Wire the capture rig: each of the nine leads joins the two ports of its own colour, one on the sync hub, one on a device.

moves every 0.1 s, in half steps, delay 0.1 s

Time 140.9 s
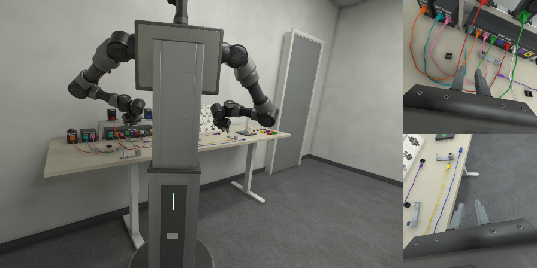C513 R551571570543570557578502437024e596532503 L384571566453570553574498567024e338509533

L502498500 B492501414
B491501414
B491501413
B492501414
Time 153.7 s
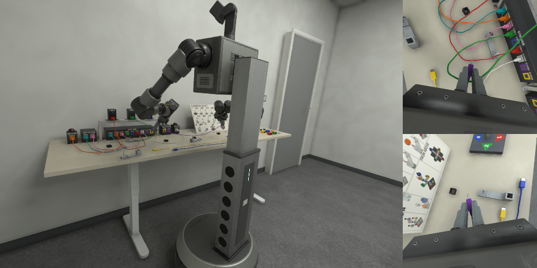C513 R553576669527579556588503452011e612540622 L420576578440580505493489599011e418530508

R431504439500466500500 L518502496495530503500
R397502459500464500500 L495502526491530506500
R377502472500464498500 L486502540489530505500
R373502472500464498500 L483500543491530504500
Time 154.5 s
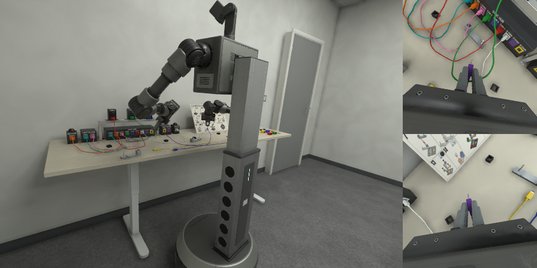C513 R510577652499578563600501500011e583546627 L418576589442578523536500593011e418531506

R380496465500462498500 L491498541500536500500
R379498463500462500500 L491496543500538500500
R380500467500462500500 L489498543500538502500
R379506471500462500500 L487504544502536502500
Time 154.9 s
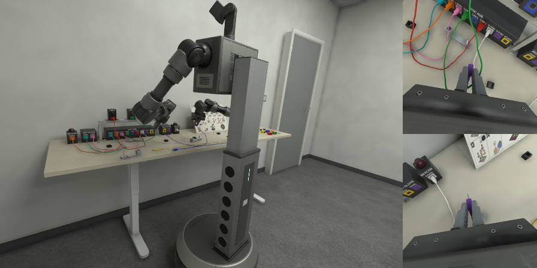C513 R486576645484577561597500526011e565545630 L416576598450578537559500581011e427538502

R380516483498466500500 L481514551502534502500
R382528495498468500500 L474528559500532500500
R390540512498472500500 L467542566500526500500
R400552528498478500500 L464552569500522500500
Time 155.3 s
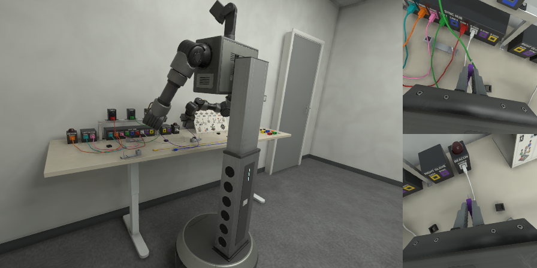C513 R462581643471577557588499547011e545534641 L411581609459578547575500566011e438544506

R411560542496484501500 L459560573500516500500
R422562546496486501500 L458560571502512500500
R440554542498490500500 L464552561502510500500
R454540535500492502500e456472495 L475538544500508500500
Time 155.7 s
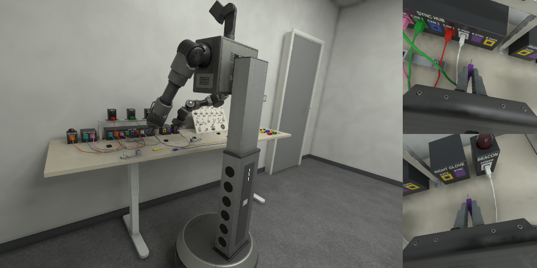C513 R445593652466578553583499555011e529519647 L403593623464578551581500558011e438542519

R476522520e474486495 L485520526
hold
hold
hold
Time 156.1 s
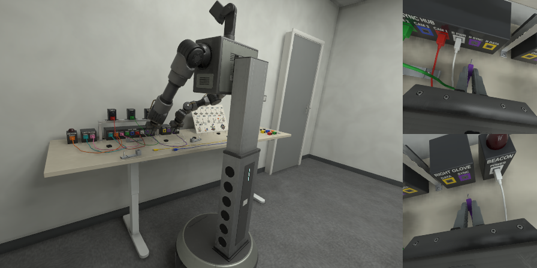C513 R442596654464577552582500557011e525518646 L401596626465578552583500556011e437540523

hold
hold
R487500517 L487500517495498497500
R477500536 L477498534493498495500
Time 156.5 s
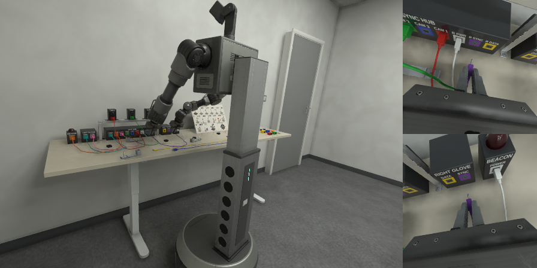C513 R441596655464577552582500557011e525517646 L400596627465579551582500557011e437539525

R471500543 L471496543492500493500
R472502541 L474500539
R477498534 L478498531498500498500
R483496524 L485498524
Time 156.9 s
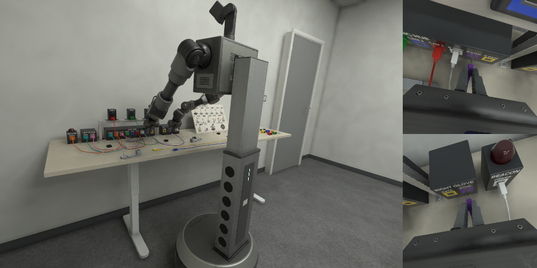C513 R436596664464578552582500557011e521515644 L395596635467581548582500557011e436533537

R488496519 L486498519
R488498519 L486498521
R485498524500502502500 L485498524
R483498524 L483498524
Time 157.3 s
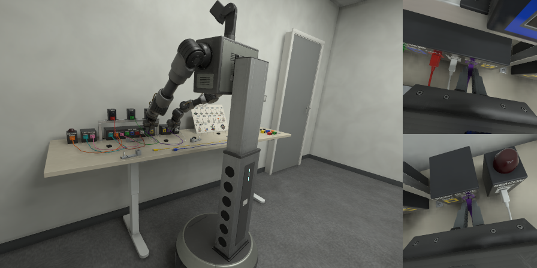C513 R434596666465578551582500557011e518514643 L393596638467582547582500557011e436529543

R484498522e485488495 L484498522
R489498515 L487498517
R497498505 L495498505
R503498495 L501498496
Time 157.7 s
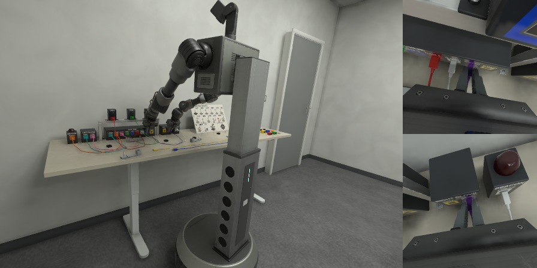C513 R434596667465578551583500556011e517513643 L392596638468582547582500557011e436528544

R507498492 L503498495
hold
hold
R505498495500500500514 L502496498500500500514
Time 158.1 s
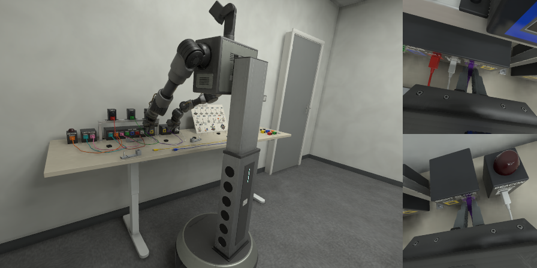C513 R434596667464577552582501557011e518514644 L392596638467582548582500557011e436530542

hold
hold
R501498496 L501498496
R500500498
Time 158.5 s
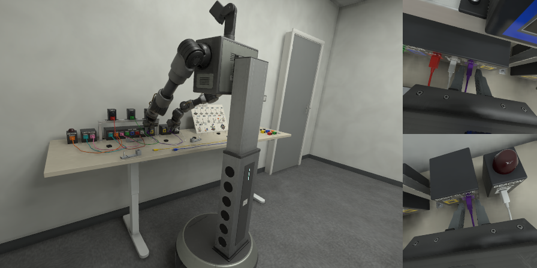C513 R434596666464577552582501557025e519514644 L393596638467582548582500557025e436530541

hold
R502498498 L502498498
R515480486500502498500 L512478487e492512473
R533464474500504498500 L522460471500498500500
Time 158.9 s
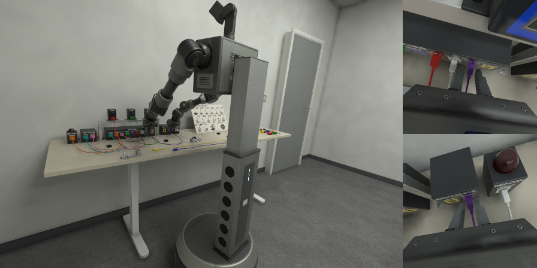C513 R435595665464578552583500556025e520514645 L393595637467582548582500557025e435531539

R566464473500514500500 L537456443500492500500
R598476481500526500500 L550464419500486500500
R618488488500534500500e585550512 L558472408500482500500
R625494493500538500500e587560495 L559478405502480500500
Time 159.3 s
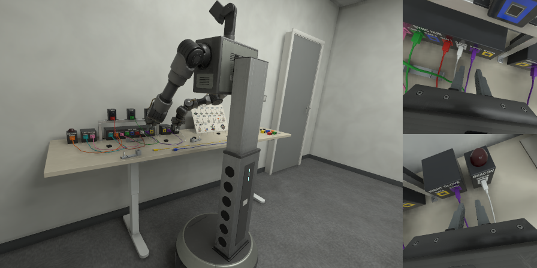C513 R452589661473578556590500543025e534520650 L402587623463581545577500564025e437540522

R624498495500538500500 L559484403502478498500
R624500495500538500503 L556486402500476498500
R623500493500538500500 L554488402500472498500
R627500493500538500500 L551492405502466500503
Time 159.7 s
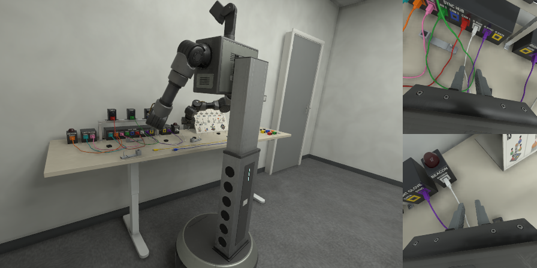C513 R476589659487578561598501519028e553534643 L414583603457582539566498575025e438545504

R630500494500538500500 L541500415502462500500
R627500493500538500500 L527506428500460498500
R627500493500538500500e592536443 L518512443500460498500
R625500493500538500500e589528448 L512512452502460498500
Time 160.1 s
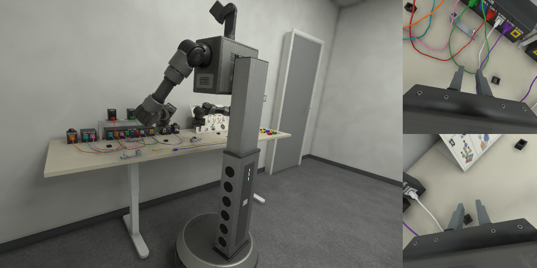C513 R502589658502579562600502493028e573544632 L420584588449582527543497590028e425537500

R627500491500538500500 L507512458502458500500
R627500491500538500500 L507514458502458500500
R625498489498536502500 L507514458502460500503
R621500490498536502500 L511516455502462498500
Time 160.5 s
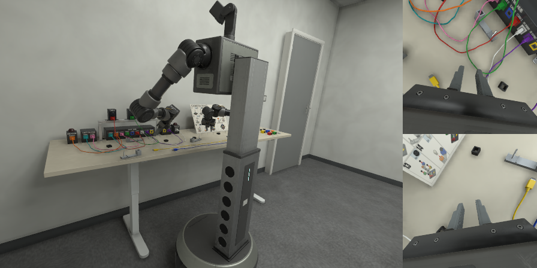C513 R527589656517580558595503468028e592546624 L422586579443581513516495599030e420533503

R623502490498536500500 L513518448500460498500
R620504488500536500500e584486461 L514522444500460500500
R622510488500538498500e580482462 L516526435502460500500
R616516489502538498500e571478468 L518528433502462500500
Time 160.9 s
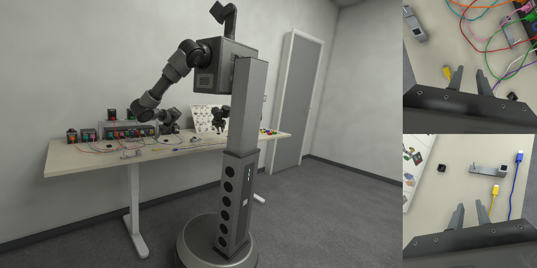C513 R552590654531580551584503445028e609544616 L425591568442582498489494599031e421533503

R598518491501532496500 L517528437500468500500
R570516493502524498500 L512522452500478500500
R538512496500514498500 L506512472500488500500
hold
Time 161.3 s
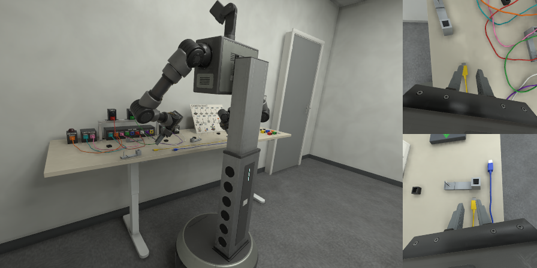C513 R567593653540580545572502431028e618540612 L427595558443582489472493596031e422534500

hold
R500500500 L500500500500500500500
L500500500
hold
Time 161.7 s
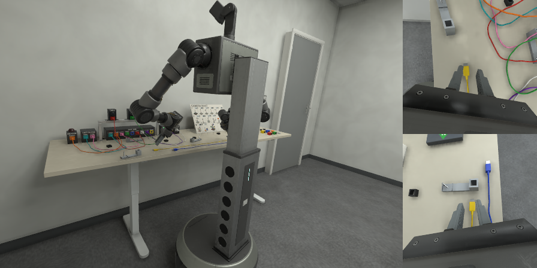C513 R567593653541579545572502431028e618540612 L427595558443582489471493596031e422534500

hold
R500520500502500498500 L500516500495498503500
R498540500501502496500 L500532498491498506500
R498554502501502496500 L502542498489498506500
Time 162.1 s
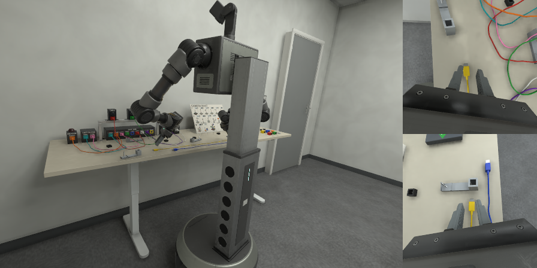C513 R567597653542578545572501431028e617540614 L427598558442580486471496595031e423535501

R498550502499502496500 L502538498489498505500
R500536502 L502528498493498504500
R500520498 L500516498
hold
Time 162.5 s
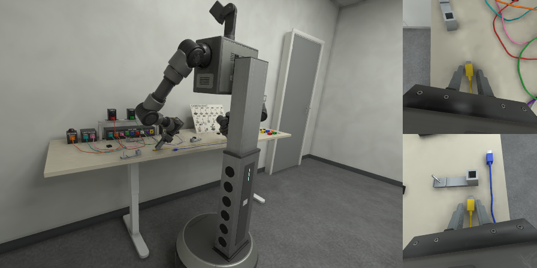C513 R567605653544578545571500430028e615540618 L427604558440577481469500595031e427538504

hold
hold
R500500500500500500472 L500500500500500500469
hold
hold
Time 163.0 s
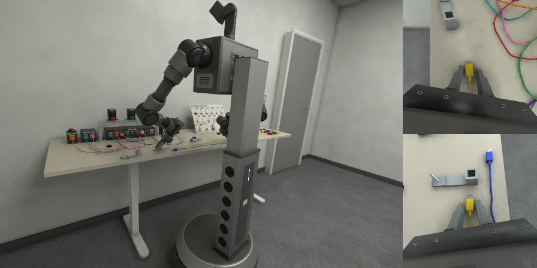C513 R567605653544578545571500430027e615540618 L427605557440578481469500595027e427538504

hold
hold
hold
R498484500500498500500 L500484502502502498500
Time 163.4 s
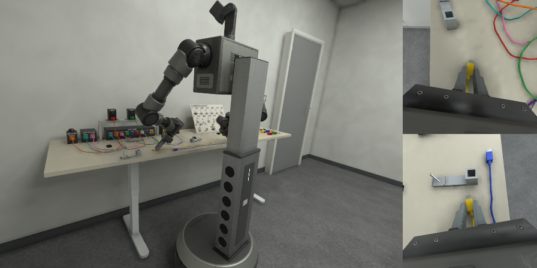C513 R567605653544578545571500430016e615540618 L428605557440578481470500595016e427538504

R496458499500494500500 L503458503503508497500
R493434495500486502500 L504434507507518496500
R487422495501476504500e524494480 L504424507509528496500
R480422492499468504500e527490484 L504422509509534496500
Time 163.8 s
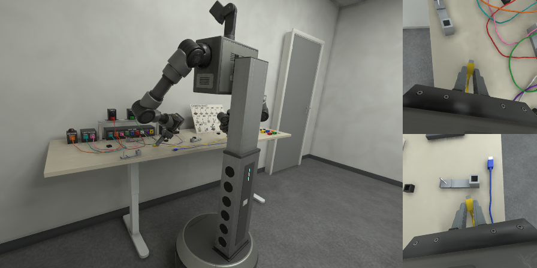C513 R566593652538579548578501437016e618540614 L428593559440580492481496598016e420533501

R473430490499464506500e525488491 L504430509505538497500e458464476
R462438484498462509500e520488500 L507438513502536500500
R447444475499462513500e510494498 L509444514500534502500
R426452463498466519500 L512450518499534504500
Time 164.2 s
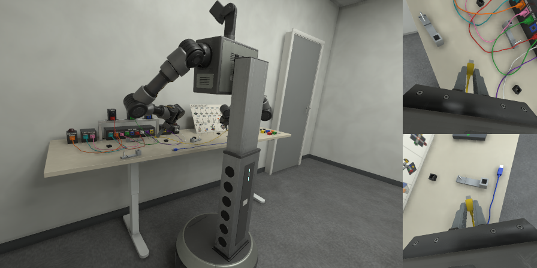C513 R558580649520581555591506459016e622538613 L430580561441580509506493600016e412526498

R407460451499470523500 L513458522499532504500
R396466445500478527500 L515466523497528505500
R391468442502482528500 L516468525497528505500
R391468442502482528500 L518468527495528503500
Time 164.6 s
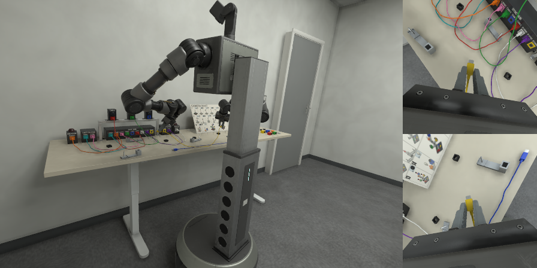C513 R538573638496582557594522475016e613543612 L433572566441578520527496596016e409522501

R393468443501478524500 L518470527497526503500
R396470445500472518500 L516470525497526503500
R399472452503466512500 L512472526498526502500
R408476463505462503500 L506476529498524502500
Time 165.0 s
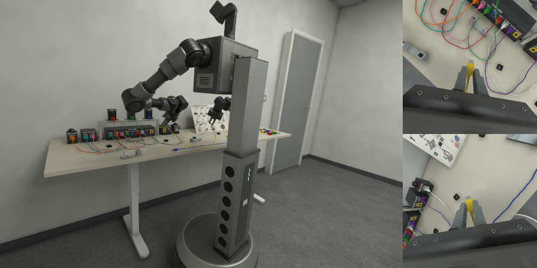C513 R517566627474579555594535493016e597549611 L436566571445578529545499589016e409521503

R412478474507460494500 L501480534498522502500
R417482487508462488500 L495480542500520502500
R418482500511464485500 L490482549500518500500
R414484511512468481500 L482484559500520500500
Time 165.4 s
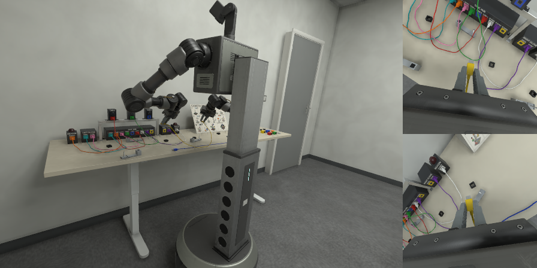C513 R500562624465578551594528520016e582552610 L435562579448578536557500582016e409522504

R407484524514470479500 L473486572500520500500
R402488538515474476500 L463488584500520502500
R400492550516480478500 L457494591500520502500
R402502556513484483500 L454506598502520502500
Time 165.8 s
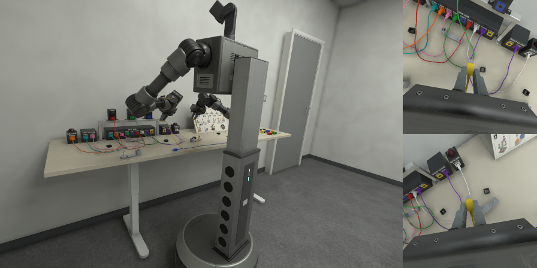C513 R480560631469578554591510539016e561551614 L428560595454578543568500573016e419531506

R406516555510484488500 L452524599502518502500
R411532552507486492500 L453544592500516502500
R420544548503488495500 L456562581500514502500
R433554541502488498500 L460578570500512502500
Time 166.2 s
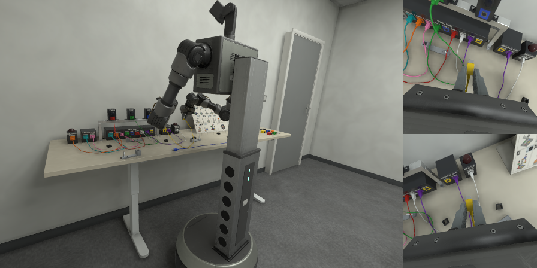C513 R462565641469577555588501548016e546542628 L419568614460578548576500565016e448547514

R442562535500490498500 L464588561500510502500
R448568532498490500500 L470590558500508502500
R452570531498492500500 L474590557502508500500
R459564529498492500500 L477582552502508500500
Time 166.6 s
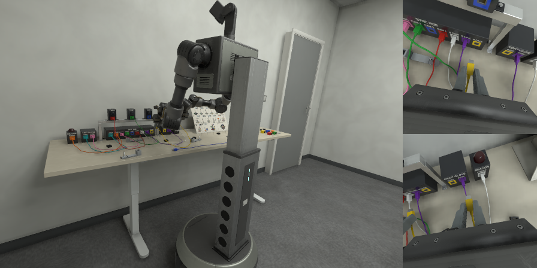C513 R450578648466577554584499554016e537527644 L412586625462578550580501560016e458547525

R468552523498494500500 L482566541502508500500
R479534515498496500500 L488542527
R491516506 L495518513
hold
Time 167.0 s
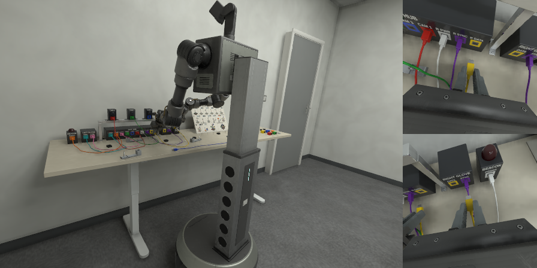C513 R445586652465578552582499557016e532522647 L409596632464577552582500557016e457545531

L502500500
hold
hold
hold
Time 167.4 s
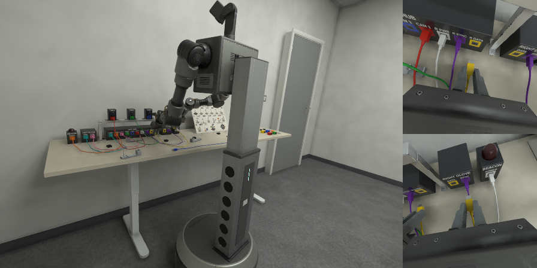C513 R445586652465578552583500556016e532522647 L409596632464577552582500557016e457545531

L486500521500502500500
L474500542
L468498552
L473500545
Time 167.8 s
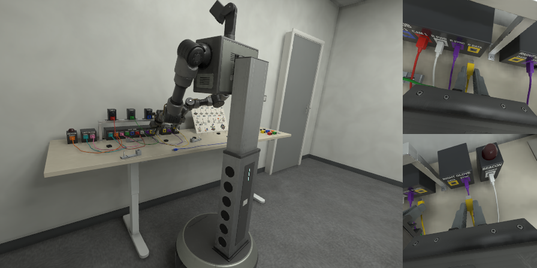C513 R445586652465578552583500556016e532522647 L405596638464577552583500556016e454540539

L477500534
L481498527
L483498524
L481496527
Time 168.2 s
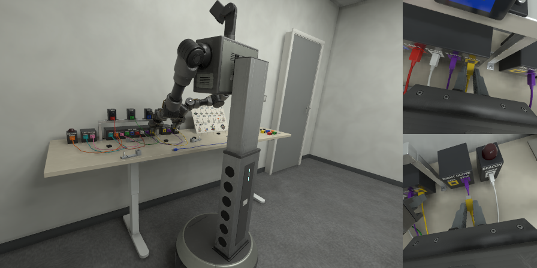C513 R445585651464578552583500556016e532522647 L401596643465578551583500556016e451535546

L485496524
L488496519
L494496510
L502496500
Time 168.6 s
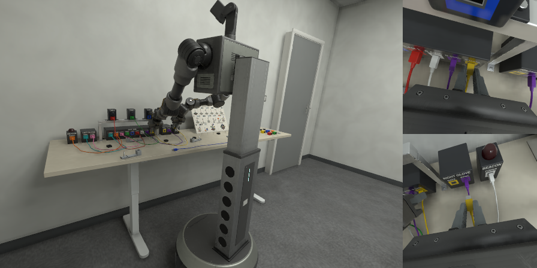C513 R445585651464578552583500556016e532522647 L401596643465579550582500557016e451534547

L503496497
hold
hold
R502500498 L502496500500500500510
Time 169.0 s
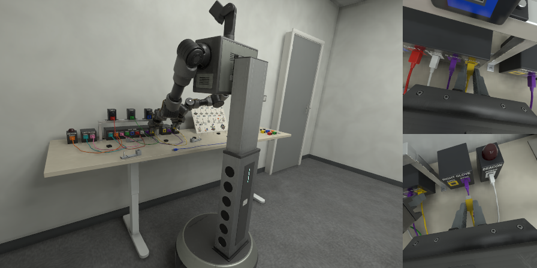C513 R445586652465578552583500556016e532522647 L401596643464578552582500557016e451535545

R500500498 L502496498500500500509
hold
L502498498
L503498495
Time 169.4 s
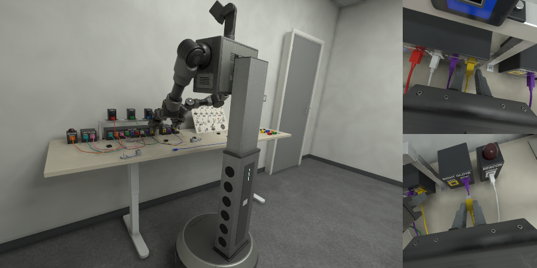C513 R445586651465578552583500556016e532522647 L401596643464578552582500557025e451536545

L509480484
L520464469502500498500
R502500500 L531462456505498485500
R502498500 L539470444508496472500
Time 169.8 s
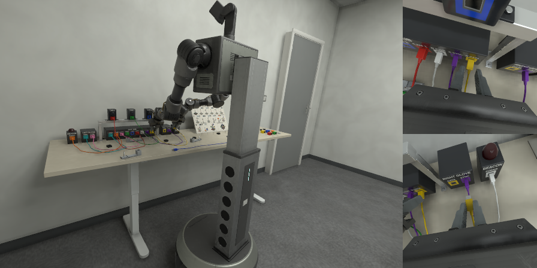C513 R445586652465578552583500556016e532522647 L405590638467578553582496557025e455541538

L547476426509492467500
R498502500 L552480411509490467500
R483516496 L554482400506488472500
R463530490 L551482395503486477500e580530444
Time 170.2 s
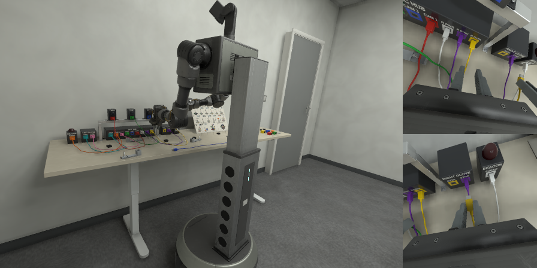C513 R444587651465578552583500556016e531522646 L415586621481581556575475561025e470549527

R443546490e435484465 L544486390500482484500e566526436
R432552497 L532490384497478488500e558522428
R437532520 L518494384495474495500e538520410
R452512541 L507494382492470502500
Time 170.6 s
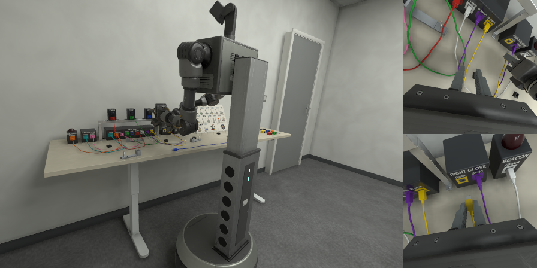C513 R431596651465578552583499556016e517518637 L422583598479582553563470572025e482554513

R468498548 L496496390490468508500
R479500535 L492498406490468512500
R484498522500498502500 L488502425492474512500
R487500515 L486504444494482510500
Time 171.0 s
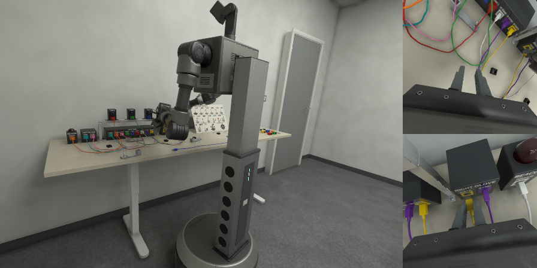C513 R426596659464578552582500557016e512515635 L421582579463583541548479585025e459552482

R492500512 L489504459494486510500
R491500514 L493504460494486510500
R488500519 L491504461494486511500
R487500515 L490504463494486511500e352394536
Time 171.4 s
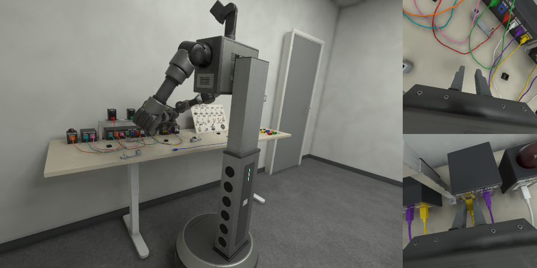C513 R425596660464578551582500557016e511515634 L419583570453581534540486590025e425535478

R487500517 L486504462494486511500e383402546
R487500517 L490502463494488511500e424426545
R488500519 L494502464493488514500e448442552
L489502459490484521500
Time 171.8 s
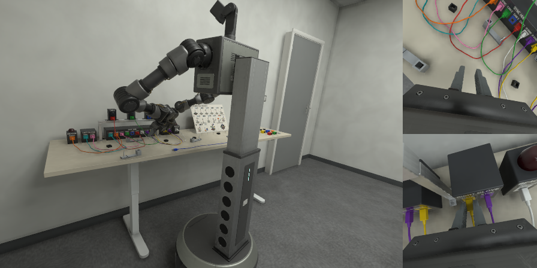C513 R425596661465578551582500557016e509514632 L416583561442577526532492594025e405516487

R491500514 L480502447491478524500
R499500504 L478502429494472520500
R503500495 L480502418496470511500
R505500495 L488502425497472507500
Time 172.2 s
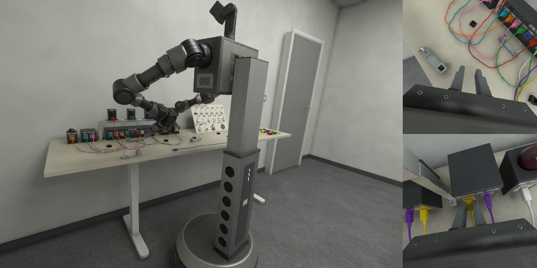C513 R425596661464578551582500557016e511515634 L412583547429570511515499599025e400510493

L492502442499480504500
L498500472
hold
hold
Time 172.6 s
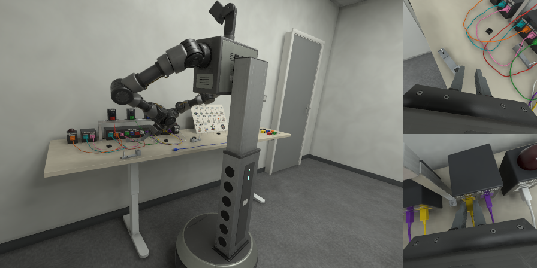C513 R425596661463577552582500557016e512515635 L410583539427568504506500600025e400510490

hold
hold
hold
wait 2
R505500495500500498510
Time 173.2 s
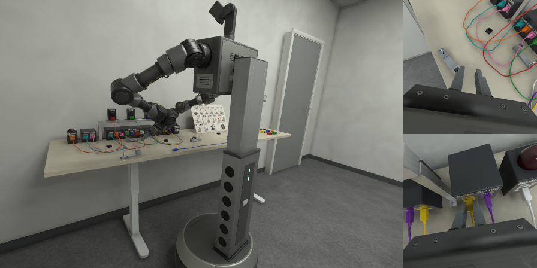C513 R425596661463577552582501557016e512515635 L411583540427568504506500600025e401510490

R505500495500500498509 L502500498500498500500
hold
L502500500
R505492495
